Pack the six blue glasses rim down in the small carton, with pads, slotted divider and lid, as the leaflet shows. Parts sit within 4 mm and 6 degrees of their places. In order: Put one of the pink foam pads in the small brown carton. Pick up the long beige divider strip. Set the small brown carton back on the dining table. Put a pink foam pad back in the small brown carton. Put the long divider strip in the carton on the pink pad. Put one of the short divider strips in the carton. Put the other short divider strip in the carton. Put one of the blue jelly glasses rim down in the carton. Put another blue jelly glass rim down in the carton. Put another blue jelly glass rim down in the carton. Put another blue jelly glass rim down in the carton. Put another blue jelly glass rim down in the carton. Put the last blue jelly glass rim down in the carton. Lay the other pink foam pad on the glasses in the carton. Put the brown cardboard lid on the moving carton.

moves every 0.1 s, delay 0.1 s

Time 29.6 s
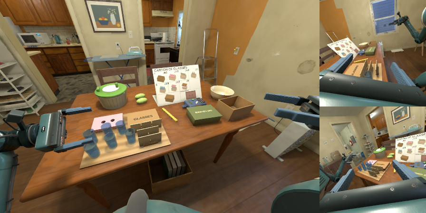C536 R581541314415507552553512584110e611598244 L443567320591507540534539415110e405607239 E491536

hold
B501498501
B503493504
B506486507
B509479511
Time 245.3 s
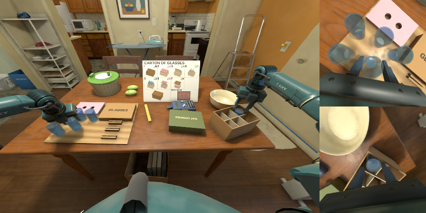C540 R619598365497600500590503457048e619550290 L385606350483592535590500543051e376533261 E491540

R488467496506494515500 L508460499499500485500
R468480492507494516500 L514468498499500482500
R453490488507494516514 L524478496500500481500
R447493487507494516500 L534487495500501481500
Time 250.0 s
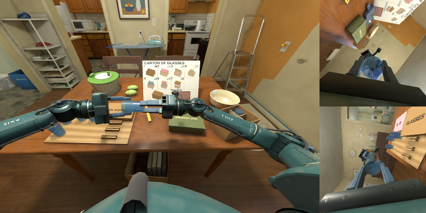C540 R484568333400500502501594534043e603580294 L473571337593518533501410544051e375552260 E491540

hold
hold
R508500501500500499500 L490501501500500501500
R521501502500500497500 L473503503500500503500
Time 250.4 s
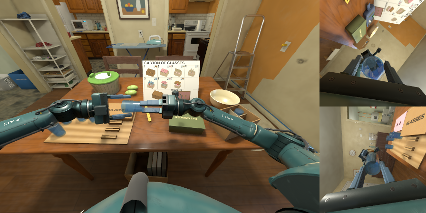C540 R484568333400501502501594534043e603580294 L472571337593518533501410544066e375552260 E491540

R534502505500500492500 L464506506499499508500
R541503508500500486500 L468510509498498514500
R544503511499500483500 L474513512497497517500
R545504512499500482500 L476514513497497518500
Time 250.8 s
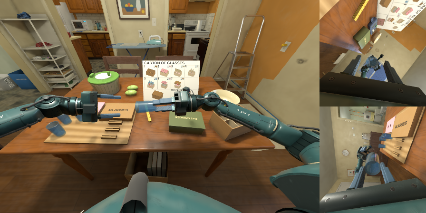C540 R499569336401516503516593534043e612572290 L459574340588532534513412546066e373548256 E491540

R545504513500499482500 L475514513498497519500
R546504512500499482500 L475513513498497519500
R546504512500500482500 L475513513497497519500
R546504512500500481500 L475513512497497519500e504479507
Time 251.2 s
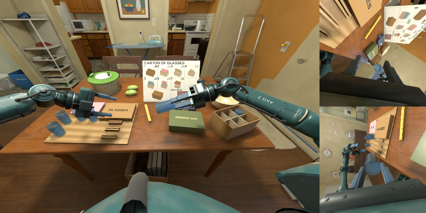C540 R519571340409541502540586533043e620559286 L448580345575555536534420550066e374541258 E491540

R546504512499500481500 L474513512498497519500
R547504512499500482500 L473512512498497518500
R547504512500500482500 L474512512497497518500
R547503513500499482500 L474512512497497519500
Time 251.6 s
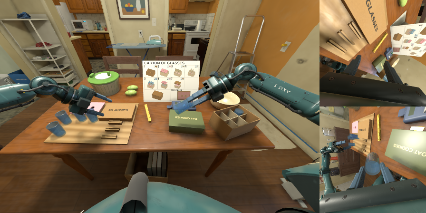C540 R539573345423564502561572532043e623552284 L437585350556574537552434554066e376533262 E491540

R547503513500499481500 L474511512498497519500
R547503512500500481500 L473511512498497518500
R547503512500500482500 L473511512498496518500
R548502512500499482500 L473511512498496519500
